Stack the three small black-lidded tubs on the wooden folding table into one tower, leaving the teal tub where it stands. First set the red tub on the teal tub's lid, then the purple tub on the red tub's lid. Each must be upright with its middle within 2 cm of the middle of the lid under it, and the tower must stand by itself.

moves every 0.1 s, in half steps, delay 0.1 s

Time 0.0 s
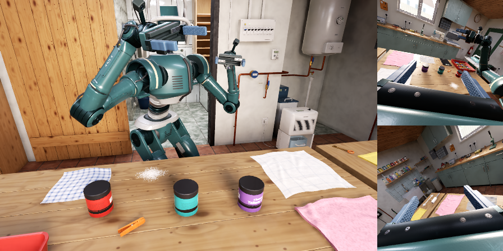C521 R499500391578507438439529426110e411557421 L543524497483507402402490517110e563594566

hold
R490514499500502502500
R472536499502504504500
R449562495507508507500
R431582491509514511500
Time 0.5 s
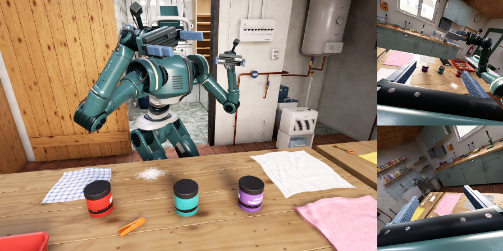C521 R495505391577509437438528427110e412561422 L543524497482507402402490517110e563594566

R420592486510518515500
R418594484510518517500
R418594484512520519500
R418592484512522519500e495564551
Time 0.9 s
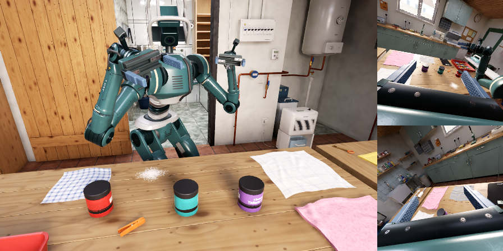C521 R479523388568520430427526437110e413580430 L543524497482507402402490517110e563594566

R416594486512522521500e494558555
R418596488512522521500e482552560
R419598492514522521500e457538571
R421598496514524521500e438526583
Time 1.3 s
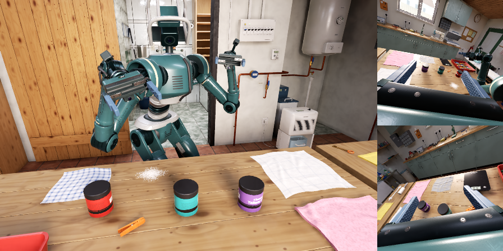C521 R462543386553535423415520451110e411593442 L543524497482507402402490517110e563594566

R424598500512524521500e443522588
R424600502512522519500e445518592
R426600504512522519500e434502599
R428598505510522517500e424480602
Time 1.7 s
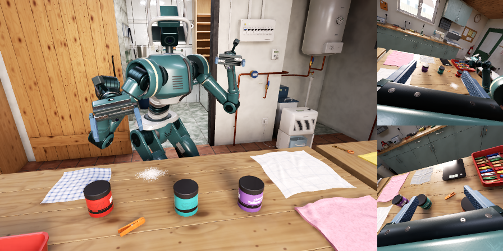C521 R446564385534548420406511467110e400598460 L543524497483507402402490517110e563594566

R430598507510520517500e426466600
R432600507510518515500e449474590
R444588504507516511500e479492570
R460572500505510508500e501506548
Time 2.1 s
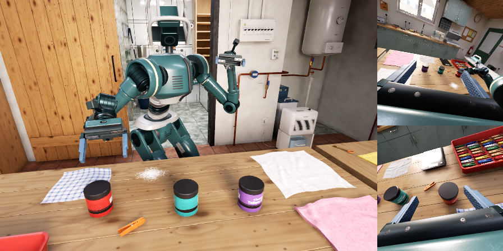C521 R432584387517557420402502481110e386593481 L543524497483507402402490517110e563594566

R478546498502506504500
R492522499
hold
hold
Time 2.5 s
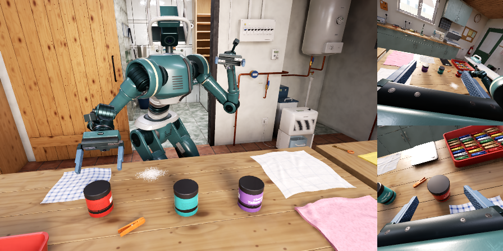C521 R428592386512558420401500485110e387594488 L543524497483507402402490517110e563594566

R500500498
R504514483e491488489
R509530469e486482479
R513544452e495490466
R514550444e510506461
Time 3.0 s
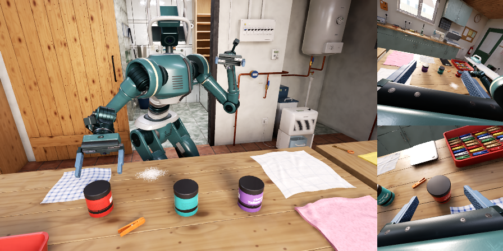C521 R429595383512558420401500485110e385592486 L543524497483507402402490517110e562594566

R515550446e510504461
R512544457e497490466
R507534469e493488475
R502524480e501496486
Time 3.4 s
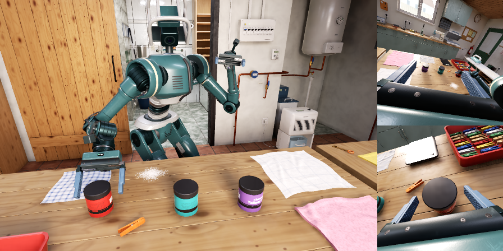C521 R432605372512558420401500485110e386592478 L543524497483507402402490517110e563594566

R501512490
hold
hold
hold
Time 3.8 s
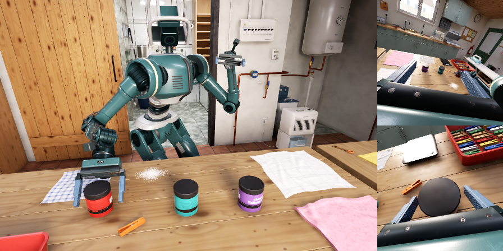C521 R432608370512558420401500485110e386592476 L543524497483507402402490517110e563594566

R500500500500500500460
R500500500500500500460
R500500500500500500460
R500500500500500500460
R500500500500500500460
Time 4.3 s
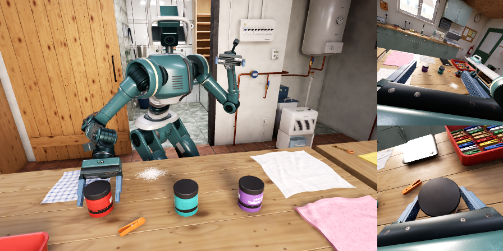C521 R432608370512558420401500485087e386592476 L543524497483507402402490517110e563594566

R500500500500500500460
R500500500500500500460
R500500500500500500490
R506486499500498500490
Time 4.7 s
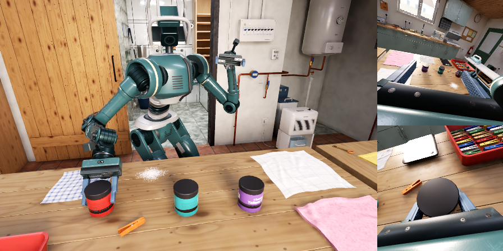C521 R432608369512558420401500485067e386592476 L543524497483507402402490517110e563594566

R518462500500498500490
R542436500500494500500
R570424501500490500500
R590424499500484500500e515482426
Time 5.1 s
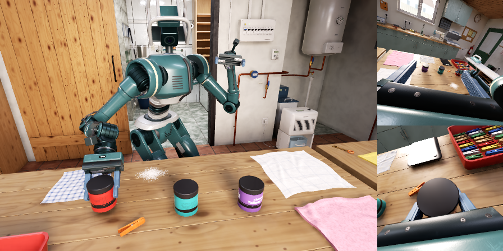C521 R436602370514559420401500483067e385590472 L543524497483507402402490517110e563594566

R600432500500482500500
R605440501500480500500
R609444501500478500500
R613452501500476500500
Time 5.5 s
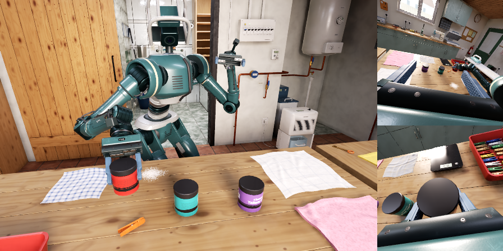C521 R456588370523559423404500471067e389585455 L543524497483507402402490517110e563594566

R617462502500478498500
R617480502500480498500
R617496502500482498500e543440427
R601510502500484500500
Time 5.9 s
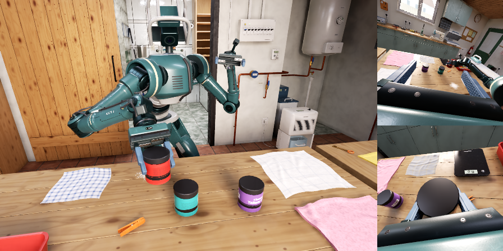C521 R480580370535559427410500457067e395573438 L543524497483507402402490517110e563594566

R577514502
R548512501500494498500
R522506502
hold
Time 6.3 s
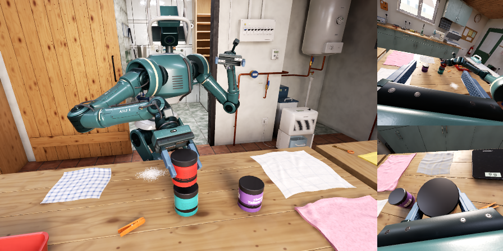C521 R496583370539559429413500451067e403565428 L543524497483507402402490517110e562594566

hold
hold
R498510502
R496520504
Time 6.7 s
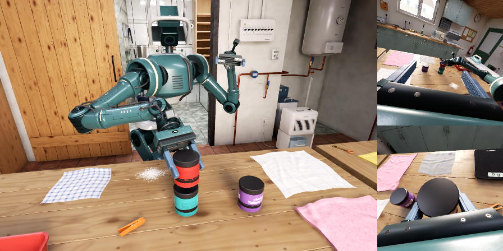C521 R497583370541559430413500450067e403565428 L543524497483507402402490517110e562594566

R496524504
R498520502
R498516502
R500510500
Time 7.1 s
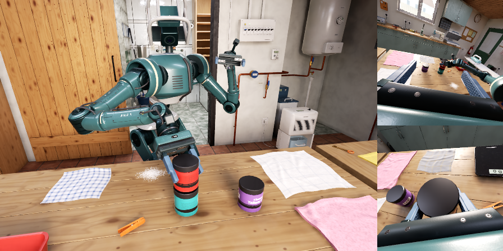C521 R497587371541559430413500450067e403567429 L543524497483507402402490517110e562594566

hold
R500504500
hold
hold
R500506500500500500540
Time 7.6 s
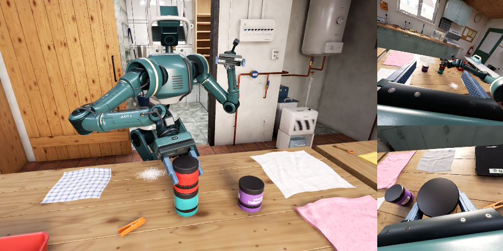C521 R496588371540558430413500450067e402567429 L543524497483507402402490517110e562594566

R500506500500500500540
R500504500502500500540
hold
R500498500500500500500
